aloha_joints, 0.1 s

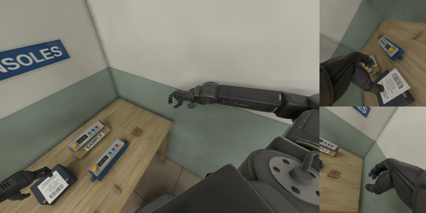R joints 81 89 -90 129 -121 32 -138, 467 -271 1077, 22 23 -95, 92 26 28, 20, tips 12 23 104, 20 56 106, 5 56 105, -9 34 56, -18 33 50. L joints 64 99 -89 123 101 -27 -46, 386 349 980, 19 5 -98, -59 80 -7, 60, tips 12 -3 104, 20 -76 105, 5 -76 105, -9 -34 55, -18 -33 50. Torso joints 799. Base. Head -25 45. Camera 125 -34 1472, 64 -30 -71, -42 -91 0
[1.115, 1.724, -1.557, 2.147, 1.758, -0.475, -0.801, 0.75, 0.012, -0.003, 0.104, 0.020, -0.076, 0.105, 0.005, -0.076, 0.105, -0.009, -0.034, 0.055, -0.018, -0.033, 0.050, 1.414, 1.553, -1.577, 2.260, -2.105, 0.562, -2.411, 0.25, 0.012, 0.023, 0.104, 0.020, 0.056, 0.106, 0.005, 0.056, 0.105, -0.009, 0.034, 0.056, -0.018, 0.033, 0.050, 0.799, 0.000, 0.000, 0.000, -0.435, 0.787]

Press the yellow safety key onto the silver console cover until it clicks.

[1.120, 1.744, -1.552, 2.135, 1.812, -0.487, -0.842, 0.75, 0.013, -0.003, 0.104, 0.020, -0.076, 0.105, 0.005, -0.076, 0.105, -0.009, -0.034, 0.056, -0.018, -0.033, 0.050, 1.414, 1.551, -1.577, 2.258, -2.105, 0.562, -2.411, 0.24, 0.012, 0.023, 0.104, 0.020, 0.056, 0.106, 0.005, 0.055, 0.105, -0.009, 0.034, 0.056, -0.018, 0.033, 0.050, 0.799, 0.000, 0.000, 0.000, -0.433, 0.786]
